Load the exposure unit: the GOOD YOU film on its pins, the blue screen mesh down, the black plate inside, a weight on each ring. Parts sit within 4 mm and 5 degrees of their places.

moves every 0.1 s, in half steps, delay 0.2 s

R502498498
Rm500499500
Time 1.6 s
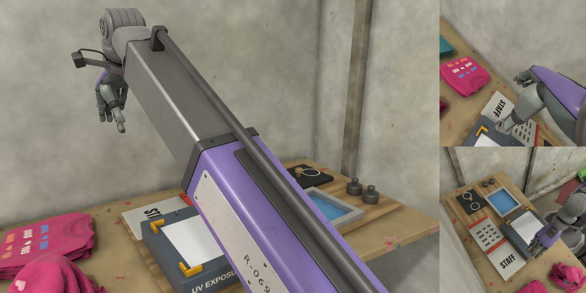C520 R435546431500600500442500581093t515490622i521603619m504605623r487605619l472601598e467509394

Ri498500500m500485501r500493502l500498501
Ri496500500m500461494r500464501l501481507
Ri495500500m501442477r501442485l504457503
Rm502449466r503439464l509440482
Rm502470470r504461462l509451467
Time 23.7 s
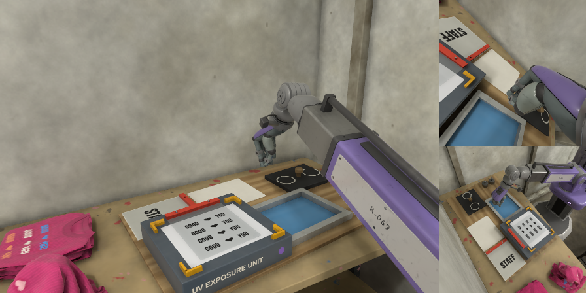C520 R526590468505600494449508585000t515549617i521556621m504554621r488557618l472560608e549547427

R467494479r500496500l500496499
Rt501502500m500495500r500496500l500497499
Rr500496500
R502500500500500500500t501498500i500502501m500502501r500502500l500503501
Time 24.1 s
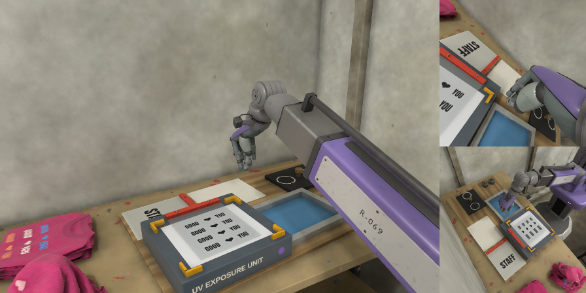C520 R512588459505600494449508585000t514542622i521554621m504554623r488555619l472556607e537545420

R513510508t501494500i500505502m500507501r500506500l499507501
R528524518t500491500i500508502m500510500r500507500l500509501
R544540531t500489500i500510502m500511500r500507500l500510500
R555550538t500488500i500511501m500511499r500508500l501508500
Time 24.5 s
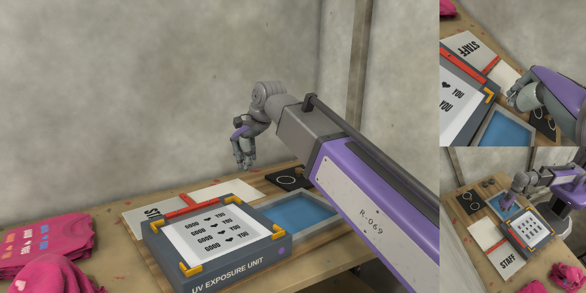C520 R513589460505600493449508585000t515541622i521556621m504555623r487555619l472557608e538545420

R562558546500498502500t500490500i500510501m500510500r500509500l501507500
R564562546t500493500i500506500r500510500l501506500
R562562544m500503500l500505500
R559562541
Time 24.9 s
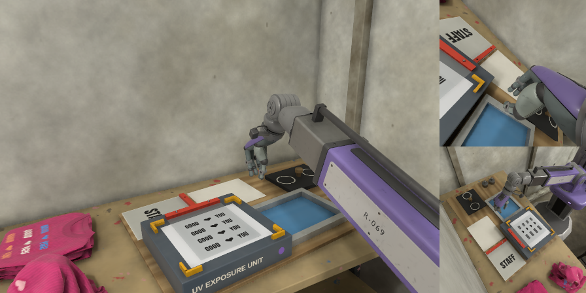C520 R522597467505600493448508585023t515529622i521567623m504567623r487563619l472567608e547554427

R548556533
R535546523l500501500
R519526511
R508510503
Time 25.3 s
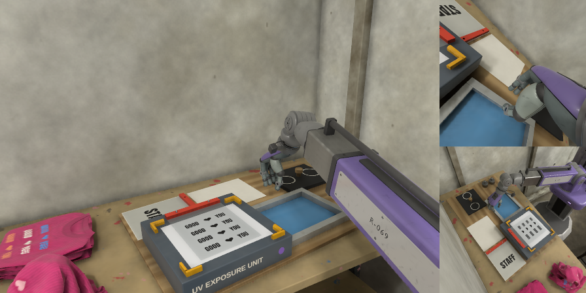C520 R536613477504600493448508585032t515524622i521571623m504571623r487572619l473573608e557565435

hold
hold
R500512500500498500500
R500526500
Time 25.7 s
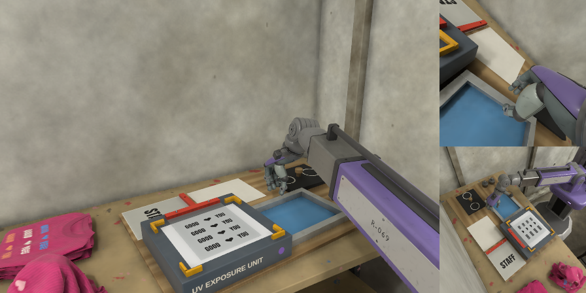C520 R538616478504600493448508585032t515524622i521571623m504571623r487572619l473573608e559568436

R500534498
R500536498
R502530498
R502520500
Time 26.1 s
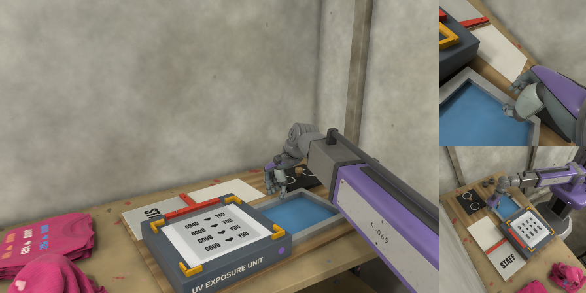C520 R538621478504600493447508584032t515524622i521571623m504571623r487572619l473573608e559572436

R500508500
R500502498
hold
hold
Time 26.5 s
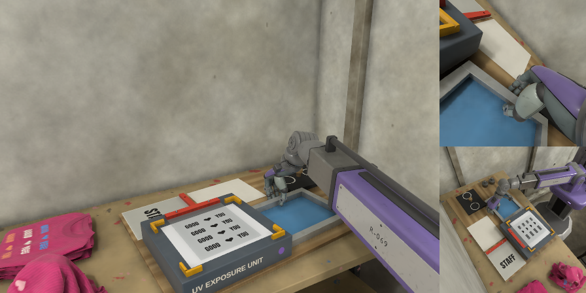C520 R538626478504600493447508584032t515524622i521571623m504571623r487572619l473573608e559577436

Rt500502500i500497500m500498500r500499500
Rt500506500i500494500m500494500r500496500l500497500
Ri500494500
Rt500505500i500493500m500494500r500496500l500497500
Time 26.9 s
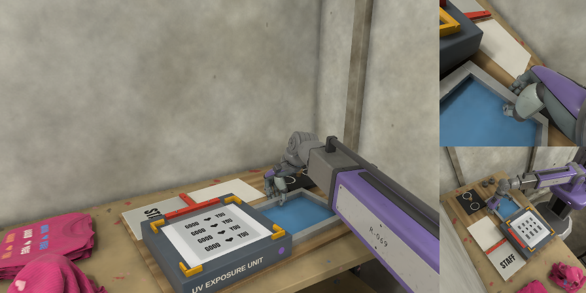C520 R538626478504600493447508584030t515525622i521570623m504571623r487571619l473573608e559577436

Rt500505500i500493499m500494500r500496500l500496500
Rt500505500i500494499m500494500r500496500l500496500
Rt500500499i499500500m500497500r500496500l500496500
Rt501511496i499495499m500498499r500494500l500494500
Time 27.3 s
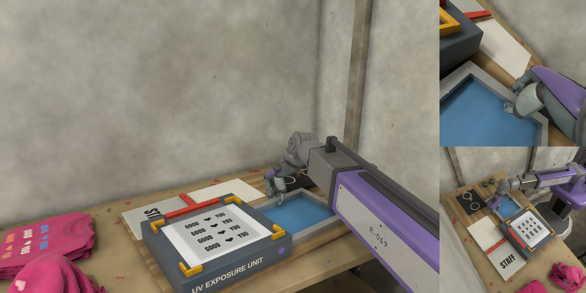C520 R538626478504600493447508584018t515530622i522563623m504564623r487567619l473569608e559577436

Rt502522491i499489497m500495497r500493500l500493500
Rt504529487i499484495m500492496l500494500
Rr501495499
R500492500r501494498
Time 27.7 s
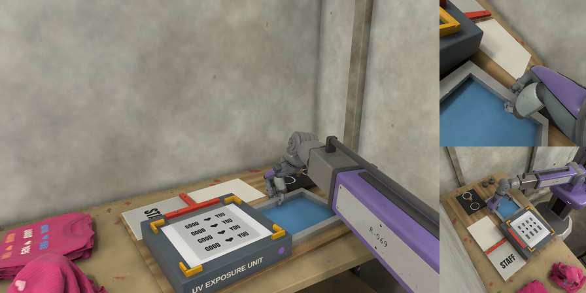C520 R538626478504600493447508584015t515531622i521562623m504562623r487561620l473561608e559577436

R500484500m501493497
R500470500
R502454498
R502436498
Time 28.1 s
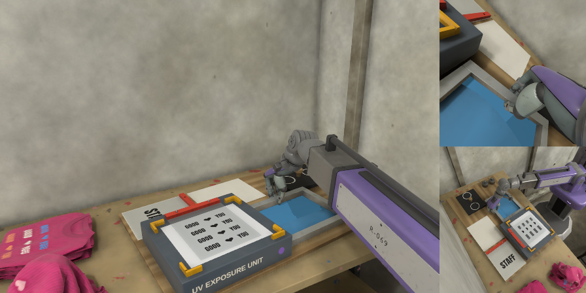C520 R538625478504600493447508584015t515532622i520561622m504562623r487561620l473559608e559576436

R500422498
R500414500t502529487i500486496m500495498r500498499
R500410500
R502418498
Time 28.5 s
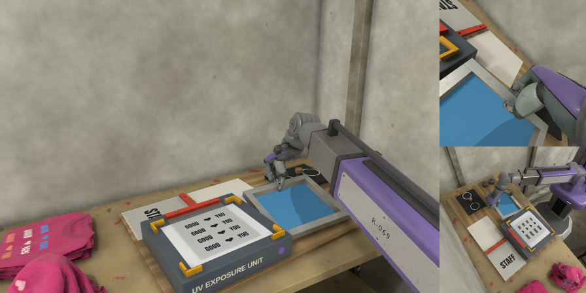C520 R538613478504600494447507584015t517530623i520561622m504560622r488558619l473559608e559565436

R500434498
R500452498t500530486r500499500
R500468500
R502484498
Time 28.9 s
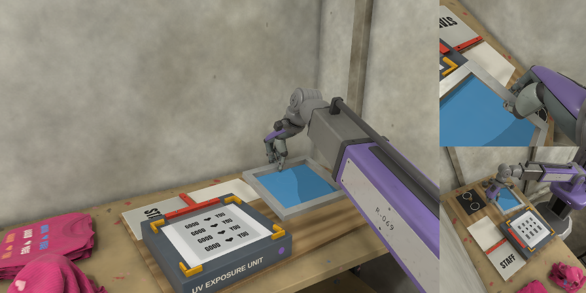C520 R538595478504600494447507584015t516530623i521561622m504560622r487558619l473559608e559552436

hold
hold
hold
Rm501496499r501497499
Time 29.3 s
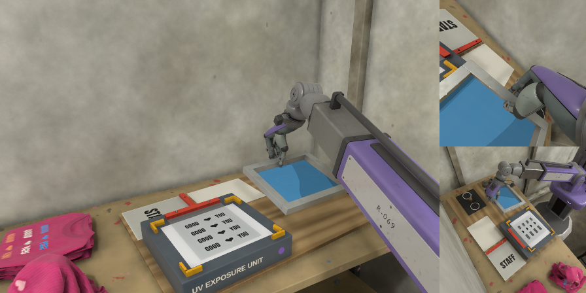C520 R538593478504600494447507584015t515530623i521561622m504561622r487559619l473559608e559548437

R498496498
R487494490
R471492479
R452490467
R436490456498498498500
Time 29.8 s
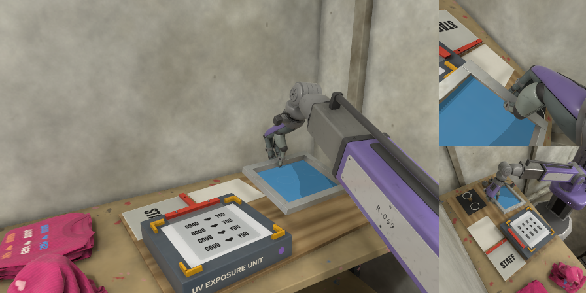C520 R537592478504600494447507584016t515530623i521561622m504561622r488559619l473559608e558548436

R421488446
R412488438498498500500
R408488436
R410488438
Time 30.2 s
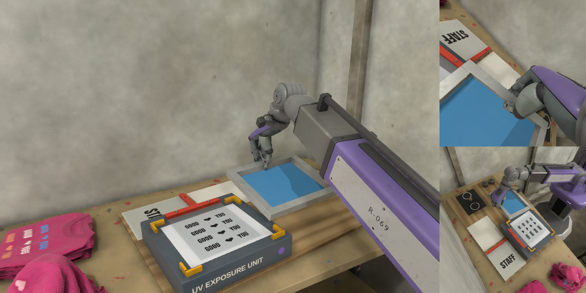C520 R524591469505600494446508584016t515530623i521561622m504561622r488559619l473559608e547547428

R410490438500498500500
R408492436
R410496438
R415498443498498500500
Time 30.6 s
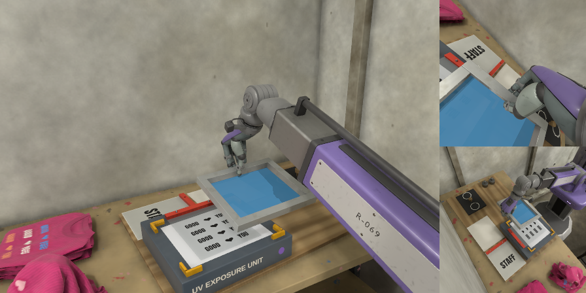C520 R503589456505600495445507584016t515530623i521561622m504561622r488559619l473559608e531546417

R428504451
R445508462
R465512475
R484512487
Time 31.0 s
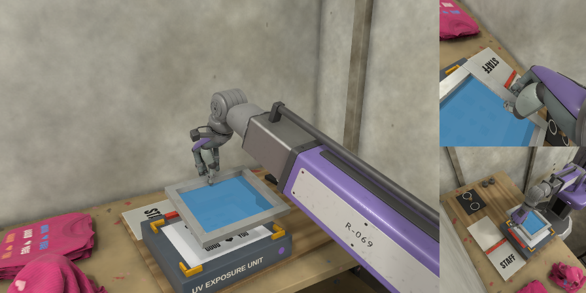C520 R485590444505600495445507583016t515530623i521561622m504561622r488559619l473559608e516547407

R497506495
Rt500530486m500497499r500497499
hold
hold
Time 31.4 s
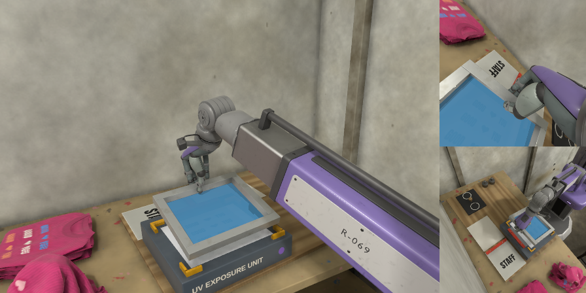C520 R480593441505600495445506583016t515530623i521561622m504561622r488559619l473559608e512549404

hold
hold
R504498501
hold
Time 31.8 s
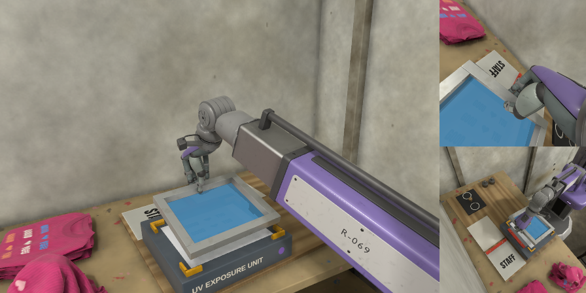C520 R480593441504600495444506583016t515530623i521561622m504561622r488560619l473559608e512549404

hold
hold
R502504498498502500500
R502516498498504498500
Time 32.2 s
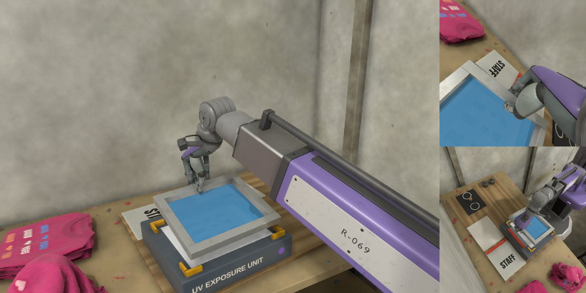C520 R480593441504600495444506583016t515530623i521561622m504561622r488560619l473559608e512549404

R502522498500504498500
R502524500
R502526500
R502528502
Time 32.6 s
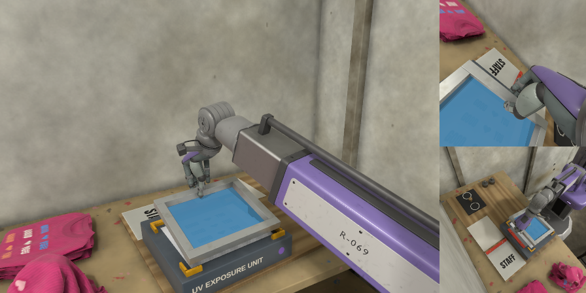C520 R480597441505600496446506584016t515530623i521561622m504561622r488560619l473559608e512552403

R499526504
R499528504t501530485i500487496
R499528504
R500528502
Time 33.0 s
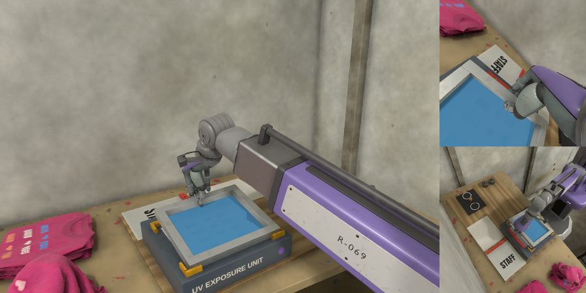C520 R480603441505600496446506584015t515531622i521561622m504562623r488560619l473559608e511558404

R502524500i499485496r500494498
R502518500t501527487m500494498
R502510500
hold
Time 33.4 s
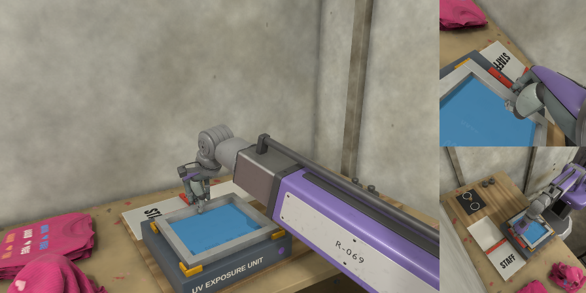C520 R479610442505600495446507584015t515533621i521563623m504563623r487562620l473559608e511563404

hold
Rt501520492i500488497m500496499r501494498
Rt500507498i500496499m500499500r500498499
R502496500t500499500i500501500m500501500r500501500
R502494500502500502500l500501500
R502478500i500501500m500501500r500501500l500502500
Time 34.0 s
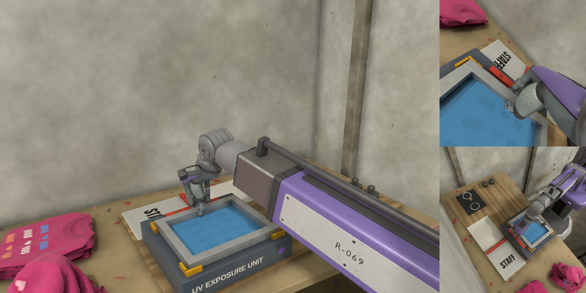C520 R479611442505600495446507584016t515532622i521563623m504563623r487562620l473559608e511564404

R502462498502500502500t500500499i500501500m500502500r500502500
R502450498505500505500t500498499i500503500m500503500r500503500l500504500
R502448498509500509500t500495500i500504500m500505500r500506500l500506500
R504466499t500496501m500503500l501506500
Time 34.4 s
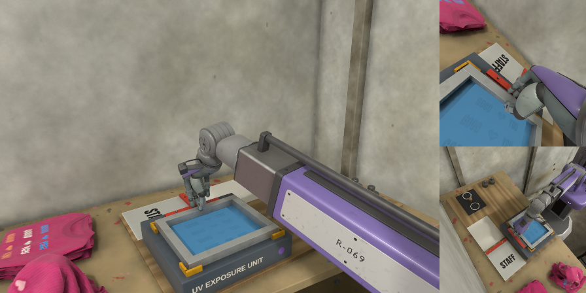C520 R479606442503600497446505584019t515531621i521565623m504565623r487564620l473561608e512561404

Rr501503499l499509500
R502498500
Rl499504500
Rl500502500
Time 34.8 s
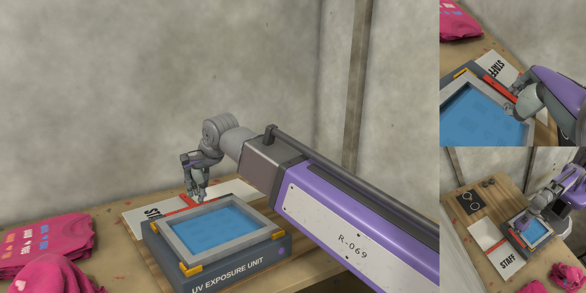C520 R479600442500600500446500584027t514527622i521568623m504568623r487569620l473570608e514557402

Rt500497501i500505501m500502500r500499500
Rt500486502i501517500m500511501r500489496l501497500
Rt501474502i502528498m501524502r502474484l505478494
Rt501472500i502528496m502531500r503469471l508465479
Rt501476498i502519496m502526498r501474464l508467467
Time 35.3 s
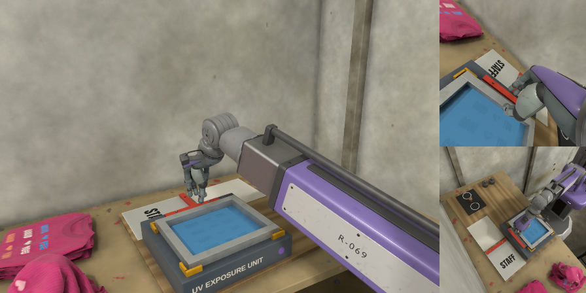C520 R479600442500600500446500584031t514525623i521571624m504569623r488568619l472572608e514557402

Rr501487475
Rr501497490
Rr501499496
R506498503t500501500i500498501m500498500l502499494
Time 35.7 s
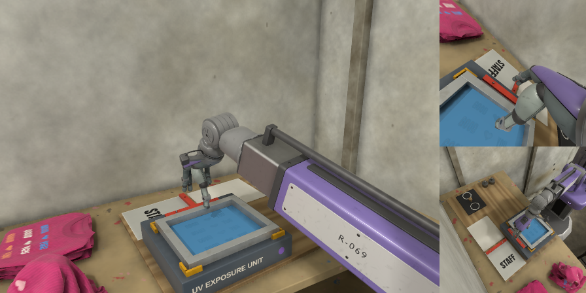C520 R479600442500600500446500584093t515492623i524602620m506604623r490532582l480534580e514557402

R520500517500502500500t500505500i500495502m500494500
R539500536500504500500t500509500i500492502m500491500
R561502555500512500500t499510500i500491502m500490500
R575502568500520500500t499511500i500490502m500489500
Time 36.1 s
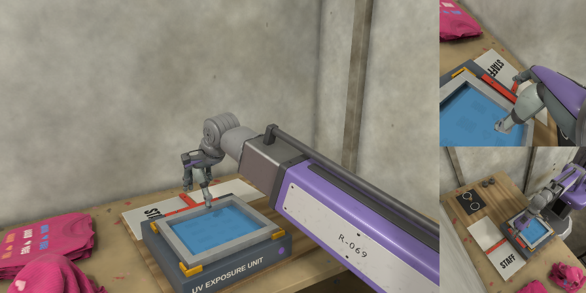C520 R480600442500600500446500584093t515491622i524602620m506604623r491531578l481532573e515557403

R580504573500526500500t500511500i500492502m500489500
R584504577502530500500t500511500i500491501m500489500
R582504577502534500500t500509500i500491500m500489500
R580502575500534498500t500507500i500490500m500489500
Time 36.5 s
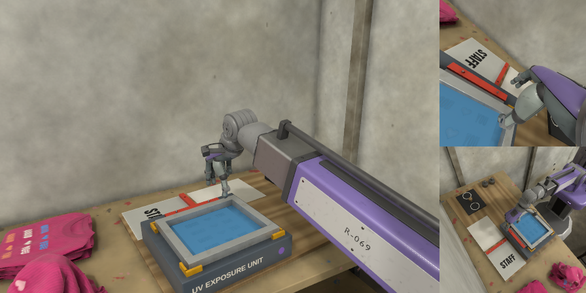C520 R495601456500600499458500591070t515505622i524589623m506589623r491531578l481532571e524558413

R580502575500532498500t500505500i500491500m501495500
R582504575502532498500t500505500i500496500m501496500
R584506575502534500500t500500499m500499500
R582506575502534500500t500506499i500494500m500493499r500500498l501500498
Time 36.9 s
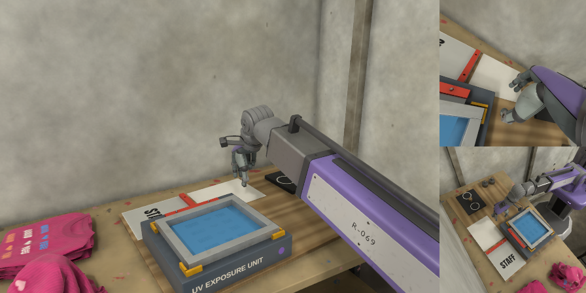C520 R513602473500600499481501598048t515515622i524578623m506577623r491531578l481532571e533558425

R582506577502534498500t500497500i500499500m500499500r500501500l501500500
R580506577500534498500t500501500r500500501
R580506575500532498500t500499500i500501500m500502500r500500501
R580508575502532498500t501513497i499494499m500494498r500499498l501500498
